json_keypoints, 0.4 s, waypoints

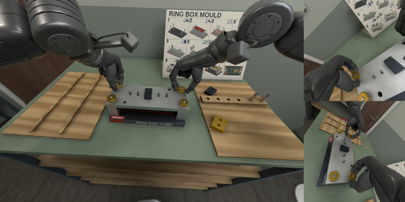R 509 -139 97, 0 0 -100, 59 81 0, 24, tips 15 27 125, 24 67 125, 6 67 125, -10 40 66, -21 39 60. L 540 87 97, 0 0 -100, -99 14 0, 25, tips 15 -27 124, 24 -67 126, 6 -67 125, -10 -40 66, -21 -39 60. Base. Head -4 30. Camera 228 -7 336, 68 -7 -73, -7 -100 2
{"right": {"points": [508.8, -138.9, 216.9, 495.6, -156.6, 96.8, 521.7, -120.7, 96.9], "thumb": [14.8, 27.5, 124.6], "index": [23.5, 66.9, 125.4], "middle": [6.3, 66.9, 125.2], "ring": [-9.8, 40.2, 66.2], "little": [-21.5, 39.1, 59.6]}, "left": {"points": [539.7, 86.8, 216.8, 517.5, 89.7, 96.7, 562.0, 83.5, 96.8], "thumb": [14.8, -27.1, 124.4], "index": [24.0, -67.0, 125.8], "middle": [6.1, -66.9, 125.3], "ring": [-9.9, -40.0, 66.3], "little": [-20.8, -39.2, 59.6]}, "base": [0.0, 0.0, 0.000], "head": [-0.078, 0.525]}

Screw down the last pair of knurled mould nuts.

{"right": {"points": [509.4, -138.8, 216.9, 501.4, -149.6, 96.9, 517.4, -127.7, 97.0], "thumb": [14.8, 29.0, 124.7], "index": [23.7, 65.1, 125.6], "middle": [6.4, 65.4, 125.3], "ring": [-9.9, 40.6, 65.6], "little": [-21.3, 39.1, 59.6]}, "left": {"points": [539.3, 85.5, 215.8, 525.6, 87.3, 95.8, 553.1, 83.4, 95.8], "thumb": [14.8, -28.9, 124.4], "index": [23.1, -66.8, 125.3], "middle": [6.1, -66.0, 125.5], "ring": [-10.0, -40.1, 66.4], "little": [-20.4, -39.2, 59.5]}, "head": [-0.076, 0.525]}
